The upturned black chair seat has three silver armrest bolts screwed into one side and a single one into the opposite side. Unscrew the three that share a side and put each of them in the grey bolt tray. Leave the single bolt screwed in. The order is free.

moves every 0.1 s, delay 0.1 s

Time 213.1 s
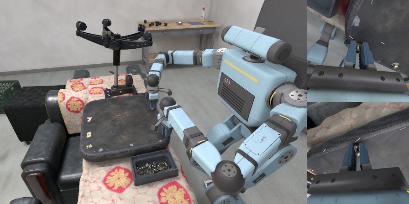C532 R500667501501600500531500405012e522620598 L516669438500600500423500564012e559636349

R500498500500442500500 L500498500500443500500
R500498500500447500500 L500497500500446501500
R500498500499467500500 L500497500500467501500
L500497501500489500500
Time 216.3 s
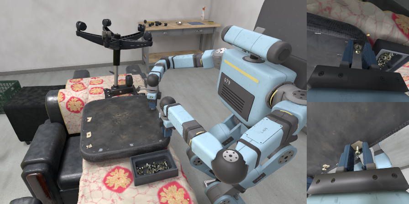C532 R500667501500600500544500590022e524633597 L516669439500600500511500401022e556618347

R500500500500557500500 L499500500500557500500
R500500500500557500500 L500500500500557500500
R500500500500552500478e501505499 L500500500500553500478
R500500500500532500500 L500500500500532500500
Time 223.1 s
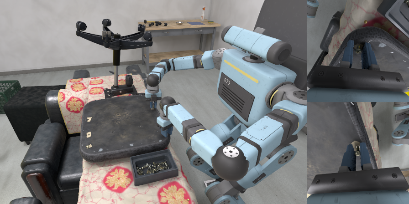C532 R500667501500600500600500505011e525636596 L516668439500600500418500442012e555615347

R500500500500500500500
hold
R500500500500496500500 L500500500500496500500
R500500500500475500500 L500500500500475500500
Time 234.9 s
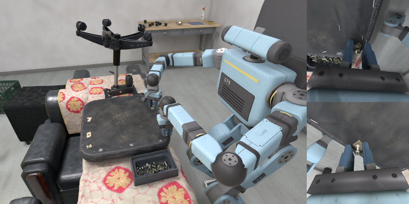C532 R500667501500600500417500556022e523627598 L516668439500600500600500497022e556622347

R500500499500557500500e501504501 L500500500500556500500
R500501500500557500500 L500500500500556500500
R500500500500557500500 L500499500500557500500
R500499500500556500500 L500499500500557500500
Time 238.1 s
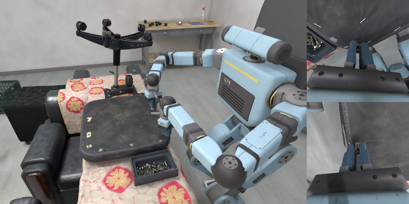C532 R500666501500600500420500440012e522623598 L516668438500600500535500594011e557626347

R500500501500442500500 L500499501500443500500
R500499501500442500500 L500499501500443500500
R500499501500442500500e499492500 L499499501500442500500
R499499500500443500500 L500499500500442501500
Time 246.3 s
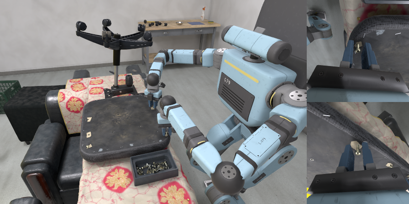C532 R500666501500600500580500440021e521619598 L516667439500600500400500508021e558636349

R500501500500556500500e501503502 L500500500500555500500
R501501500500557500500 L500499500500557500500
R500500500500556500500 L501500500500557500500
R500500500500557500500 L500500500500557500500
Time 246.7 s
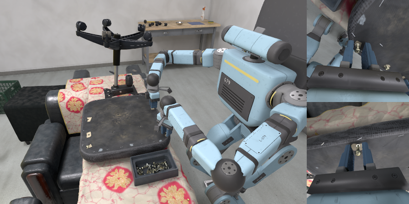C532 R500666501500600500506500400021e522620598 L516667439500600500442500581021e558631348

R500500500500557500500 L500501500500557500500
R500500500500557500500e501503502 L500500499500557500500
R500500500500557500500 L500499499500557499500
R500500500500557500500 L500500500500557500500
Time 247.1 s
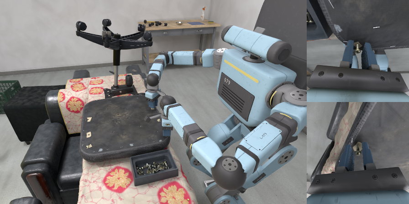C532 R500666501500600500426500433021e522622598 L516667438500600500526500597021e557626347

R500500500500557500500 L500500500500557500500
R500500500500557500500 L500500500500557500500
R500500500500557500500e501503501 L500500500500557500500
R500500500500557501500 L500500500500557500500
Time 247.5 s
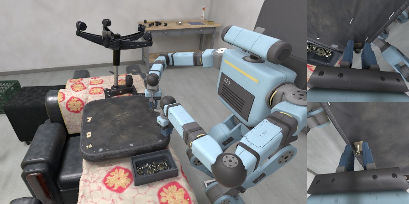C532 R500666501501600500401501515021e522625598 L516667439500600500591500541021e556623347

R500500500500557500500 L500500500500557500500
R501500500500557500500 L500500500500557500500
R500500500500557500500 L500499500500557499500
R500500500500557500500 L500499500500557499500
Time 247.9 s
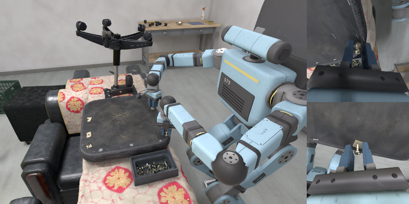C532 R500666501500600500449500586021e523628598 L516667439500600500589500455021e556620347

R500500500500556500500 L500500500500557500500
R500500500500556500500e501504500 L500500500500557500500
R500500500500557500500 L500500500500557500500
R500500500500558500500 L500500500500557500500
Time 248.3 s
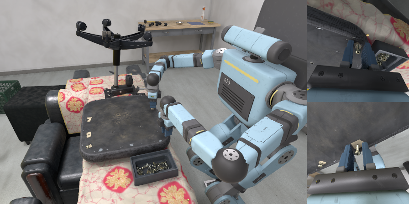C532 R500666501500600500534500594021e524630598 L516667439500600500521500402021e556617347

R500501500500557499500 L500500500500556500500
R500500500500557499500 L500500500500556500500
R500500500500557500500e501505498 L500500500500557500500
R500500500501553500479 L500500500500554500479
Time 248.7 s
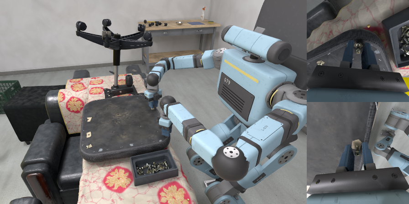C532 R500666501500600500594500533021e524634597 L516667439500600500439500421021e555615346

R500500500501532500500 L500500500500533500500
R500500500500511500500
L500500500500501500500
R500500500500495500500 L500500500500496500500
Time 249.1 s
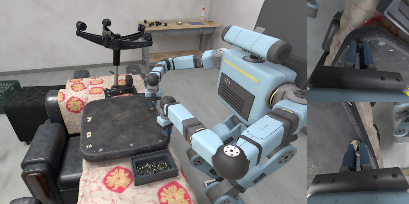C532 R500666501500600500600500504012e525635597 L516667438500600500418500442012e555614346

R500500500500474500500 L500500500500475500500
R500500500500453500500 L500500500499453500500
R500500500500444500500 L500500500500444500500e500501500
R500500500500443500500 L500500500500443500500
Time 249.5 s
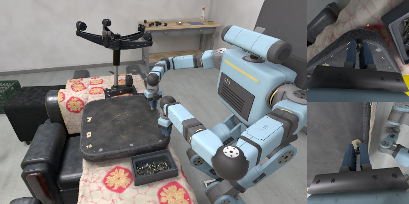C532 R500666501500600500579500561012e524633597 L516667438500600500465500406012e555615346

R500500500500443500500 L500500500500442500500
R500500500500442500500e498490502 L500500501500442500500
R501500500500442500500 L500500500500442500500
R501500500500442500500 L500500501500443500500
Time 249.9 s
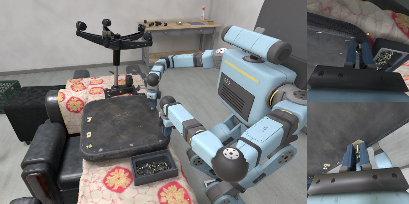C532 R500666501500600500502500600012e523629597 L516667438500600500552500415012e556617346

R501500500500442500500 L500500501500443500500
R500500500500443500500 L500500501500442500500
R500500501500443499500 L500500501500442500500
R500500501500442500500 L500500501500443500500
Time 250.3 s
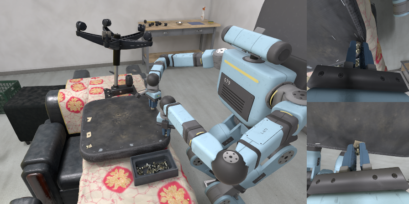C532 R500666501500600500424500565012e523627598 L516667438500600500599500487012e556621347

R500500501500442500500e499491502 L500500501500442500500
R500500501500442500500 L500500501500442500500
R500500501500442500500 L500500501500442500500
R500500501500443500500 L500500501500443500500
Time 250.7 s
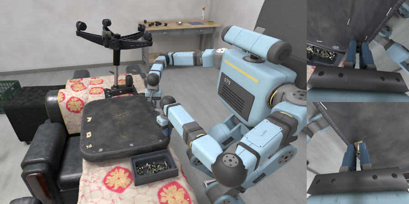C532 R500666501500600500402500480012e522624598 L516667438500600500572500570012e556624347

R500500501500443500500 L500500501500443500500
R500500501500442500500 L500500501500442500500
R500500501500442500500 L500500501500442500500e501506501
R499500501500443500500 L500499501500443500500
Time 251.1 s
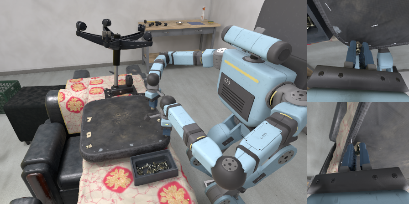C532 R500666501500600500455499411012e522622599 L516667438500600500491500600012e557628347

R499499501501443500500 L500499501500443500500
R499499500501442500500e498492500 L500499500500442500500
R499499500500442500500 L500499500500442500500
R499498500500443500500 L500498500500442500500
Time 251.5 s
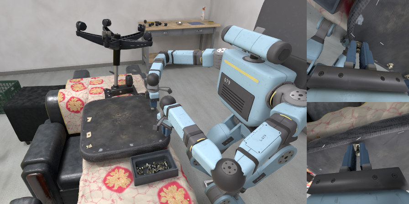C532 R500666501501600500541500409012e522619598 L516667438500600500416500555012e558632348

R500498500500443501500 L500498500500442500500
R500498500500446501500 L500498500500447500500
R500498500500467500500 L500498500500467500500
R500498500500489500500
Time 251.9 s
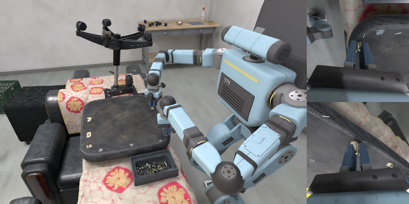C532 R500666501500600500591500459012e521618598 L516667438500600500401500485012e559636349

hold
hold
R500499500500504500510 L500499500500504500510
R500500500500511500500 L500500500500511500500
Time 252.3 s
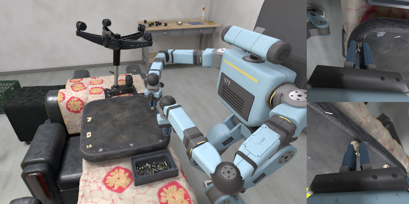C532 R500666501500600500591500458012e521618599 L516667438501600500401501487013e559636349

R500500500500530500500e500499500 L500500500500529500500
R500501500500548500500 L500501500500548500500
R500501500500555500500 L500501500500556500500
R500501500500557500500 L500500500500557500500
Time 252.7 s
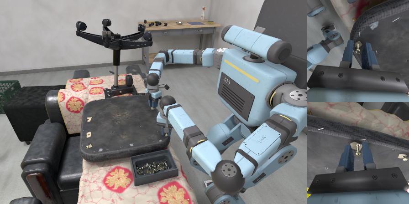C532 R500666501500600500548500412022e522619598 L516667438500600500413500548022e558633348

R500500500500557500500 L500500500500557500500
R500500500500557500500 L500500500500557500500
R500500500500557500500e500502500 L501500500500557500500
R500500500500557500500 L500499500500557500500
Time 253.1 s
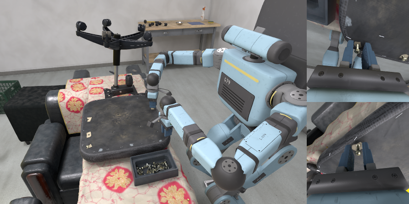C532 R500666501500600500463500407022e522621598 L516667439500600500482500598022e557628348

R500499500500557500500 L500500500500557500500
R501500500500557500500 L500500500500557500500
R500500500500557500500 L500500500500557500500
R500500500500557500500 L500500500500557499500
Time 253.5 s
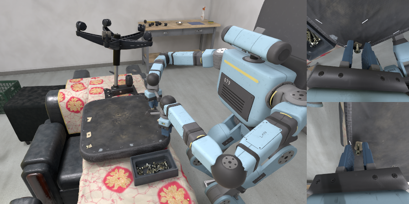C532 R500666501500600500404500471022e522624598 L516667439500600500565501576022e556624347

R500501500500557500500e501503501 L500500500500557499500
R500500500500557500500 L500500500501557500500
R500500500500557500500 L500500499501557500500
R500500499500557500500 L500499500500557500500
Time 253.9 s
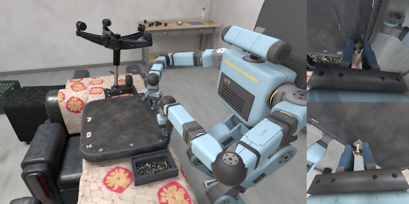C532 R500666501500600500417500556022e523626598 L516667438500600500600500497022e556621347

R500500500500557500500 L500499500500557500500
R500500500500557500500 L500500500500556500500
R500500500500557500500 L500500500500556500500e499490499
R500500500500557500500 L500500500500557500500
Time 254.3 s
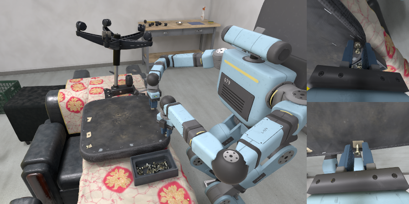C532 R500666501500600500491500600022e523629598 L516667439500600500562500421022e556618346

R500500500500557500500e500503498 L500500500500557500500
R500500500500556500500 L500500500500557500500
R500500500500556500500 L500500500500557500500
R500500500500557499500 L500500500500557500500
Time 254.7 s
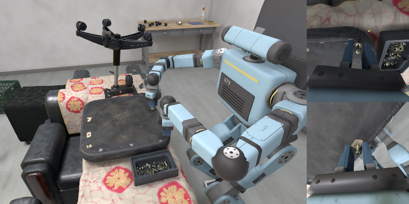C532 R500666501500600500571500571022e524632597 L516667438500600500478500402022e555615346

R500500500500557500500 L500500500500557500500
R500501500501553500478 L500500500500553500478
R500500500500533500500 L500500500500533500500
R500500500500511500500
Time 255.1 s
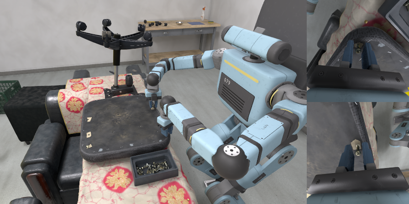C532 R500666501500600500600500506012e524635597 L516667439500600500419500442015e555614346

hold
R500500500500495500500 L500500500500496500500
R500500500500475500500 L500500500499475500500
R500500500500453500500e498490502 L500500500499453500500
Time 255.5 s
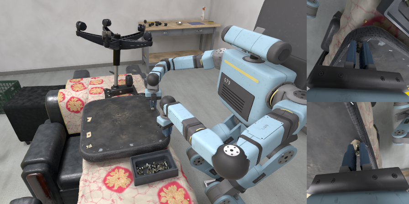C532 R500666501500600500598500521012e524635597 L516667438500600500429500430011e555614347

R500500500500444500500 L500500500500444500500
R500500500500442500500 L500500500500442500500
R500500500500442500500 L500500500500442500500
R500500500500443500500 L500500500500443500500
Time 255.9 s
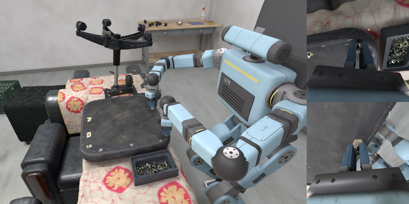C532 R500666501500600500545500589012e524631597 L516667438500600500510500400011e555617347

R500500500500443500500 L500500501500442500500e500501500
R500500500500442500500 L500500501500442500500
R500500500500442500500 L500500501500443500500
R500500500500442500500e498491500 L500500501500443500500
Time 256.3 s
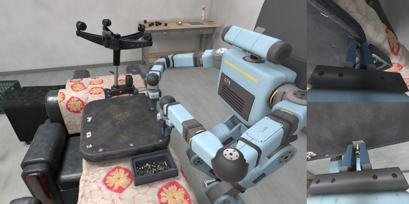C532 R500666501500600500459500591012e523628598 L516667438500600500584499445011e556618347

R500500501500442500500 L500500501500442501500
R500500501500442500500 L500500501500442501500
R500500501500443500500 L500500501500442500500
R500500501500443500500 L500500500500442500500
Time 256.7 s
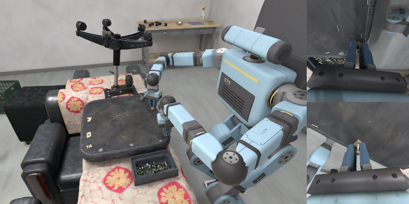C532 R500666501500600500403500525012e522625598 L516667438500600500595500531011e556621347

R500500501500442500500 L500500501500442500500
R500500501500442500500e499492501 L500500501500442500500
R500500501500442500500 L500500501500442500500
R500500501500442500500 L500500500500443500500
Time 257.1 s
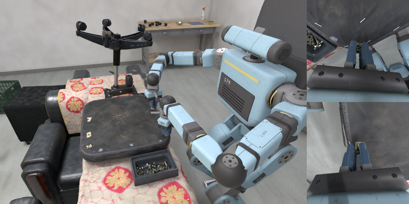C532 R500666501500600500420500440012e522622598 L516667438500600500535500594011e557625347

R500500501500442500500 L500500501500443500500
R500499500500443500500 L500499501500442500500
R500499500500443500500 L500499501500442500500
R500499500500442500500 L500499500500442501500
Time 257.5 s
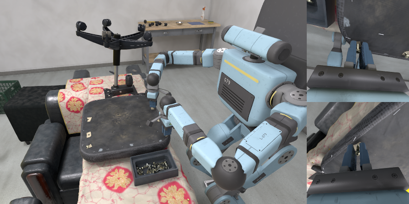C532 R500666501500600500497500400012e522621598 L516667438501600500448500586011e557629348

R500498500500442500500e499492501 L500498501500443501500
R500498500500442500500 L500498501500443500500
R500498500500443500500 L500498501500442500500
R500498500500447500500 L500498501500446500500
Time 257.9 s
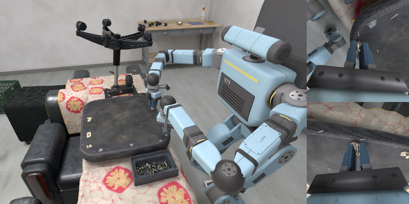C532 R500666501500600500576500435012e521618598 L516667438500600500401500513011e558634349

R500498500500467500500 L500498501500467500500e500503501
R500498500500489500500
hold
hold
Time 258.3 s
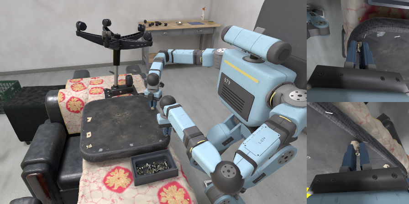C532 R500666501500600500592500460012e521618598 L516667438500600499401500484011e558635349

R500499500500504500510 L500499501501504500510
R500500500500511500500 L500500501501511500500
R500500500500530500500 L500500501500530500500
R500500500500548500500e500501500 L500500500500549500500
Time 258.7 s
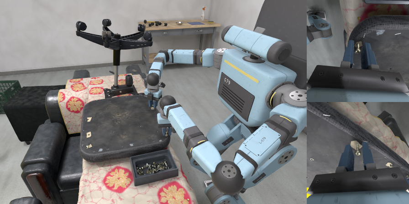C532 R500665501500600500580500440022e521619598 L516667439500600500400500507021e558634349

R500501500500555500500 L500500500500556500500
R500500500500557500500 L500500500500557500500
R500500500500557500500 L500500500500557500500
R500501500500557500500 L500500500500557500500
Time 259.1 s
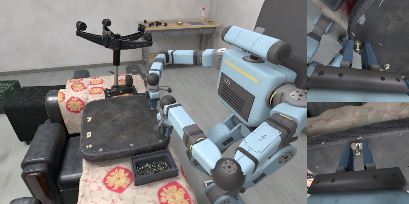C532 R500666501500600500506500400022e522620598 L516667439500600500441500581021e557629348

R500500500500557500500 L500500500500557500500
R500500500500557500500e501502502 L500500499500557500500
R501500500500557500500 L500500499500557500500
R500500500500557500500 L500499500500557500500
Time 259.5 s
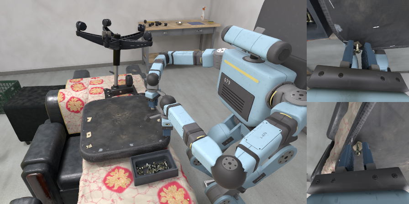C532 R500666501500600500426500433022e522622598 L516667438500600500526500597021e557625347

R500500500500557500500 L500500500500557500500
R500500500500557500500 L500500500500557500500
R500500500500557500500 L500500500500557500500
R500500500500557500500e501503501 L500500500500557499500
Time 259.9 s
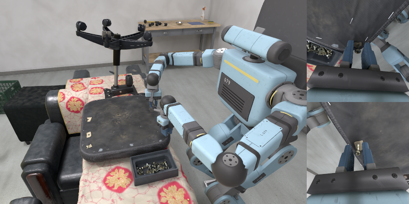C532 R500665501500600500401500515022e522625598 L516667439500600500591500541021e556622347

R500500500500557500500 L500500500500557499500
R500500500500557500500 L500500500500557500500
R500500500500556500500 L500500500500557500500
R500500500500556500500 L500500500500557500500
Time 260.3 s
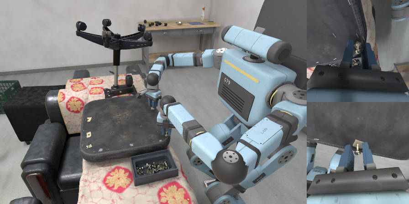C532 R500665501500600500449500586022e523627598 L516667439500600500589500455021e556619347

R500500500501557500500 L500500500500557500500
R500500500501557500500 L500500500500557500500
R500500499500557500500e501505500 L500499500500557500500
R500500500500557500500 L500499500500556499500
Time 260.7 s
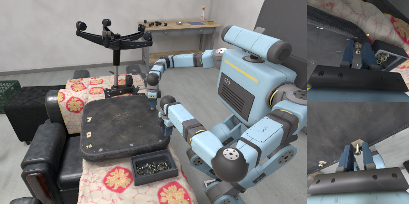C532 R500665501500600500534500594022e523630597 L516667439500600500521500402021e555616346

R500500500500557500500 L500500500500556499500
R500501500500557500500 L500501500500557500500
R500500500500557500500 L500500500500557500500
R500500500500553500478e501504499 L500499500500553500479
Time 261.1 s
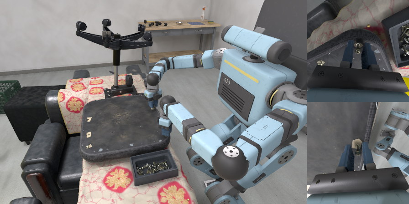C532 R500666501500600500594500533022e524634597 L516667439500600500438500421021e555614347

R500500500500532500500 L500500500500533500500
R500500500500510500500 L500500500500511500500
hold
R500500500500496500500 L500501500500495500500
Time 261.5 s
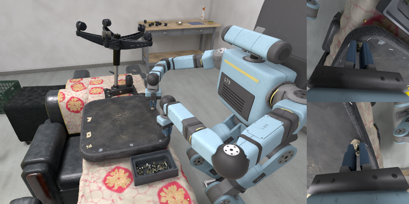C532 R500665501500600500600500505011e524634597 L516667439500600500418500443011e555614347

R500500500500475500500 L500501500500475500500
R500500500500453500500 L500501500500453500500e500501500
R500500500501444500500 L500500500500444500500
R500500500501443500500 L501500500500442500500
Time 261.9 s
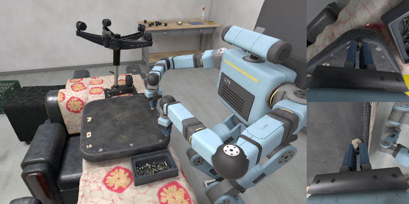C532 R500665501500600500580500561011e524632597 L516667438500600500465500406011e555614347

R500500500500442500500 L501500500500442500500
R500500500500442500500 L501500500500442500500
R500500500500442500500 L501500501500442500500
R500500500500443500500e498490501 L501501501500443500500
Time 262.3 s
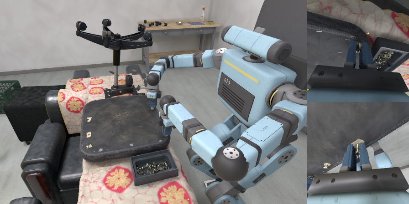C532 R500665501500600500502500600011e523629597 L516667438500600500552500415011e555617347

R500500500500443500500 L500500501500443500500
R500500500500442500500 L500500501501442500500
R500500500500442500500 L500500501501442500500
R500500500500442500500 L500500501500442500500
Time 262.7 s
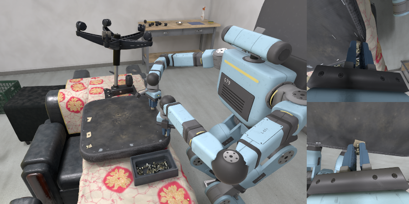C532 R500665501500600500423500564011e523626598 L516666438501600500599499487011e556620346

R500500501500442500500 L500500501500442501500
R500500501500442500500 L500500501500442501500e500505502
R500500500500443500500 L500500501500443500500
R500500500500443500500 L499500501500443500500
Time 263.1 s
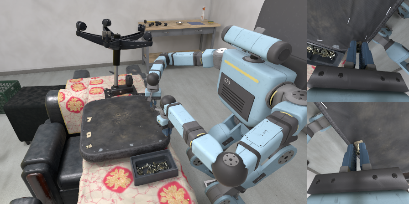C532 R500665501500600500402500480011e522624598 L516666438500600500572500569011e556623347

R500500500500442500500e499492502 L499500501500442500500
R500500500500442500500 L499500501500442501500
R500500500500443500500 L499500501500443501500
R500500500500442500500 L499500501500442500500
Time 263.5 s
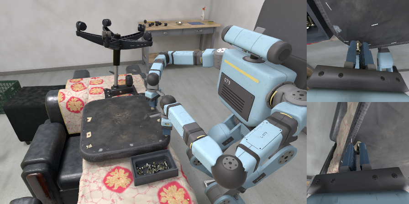C532 R500665501500600500454500411011e522621598 L516666438500600500491500600011e557627347

R500499500500442500500 L499500500500442500500
R500499500500443500500 L499499500500443501500e501506501
R500499500500442500500 L499499500500442500500
R500499500500442500500e499491501 L499499500500442500500
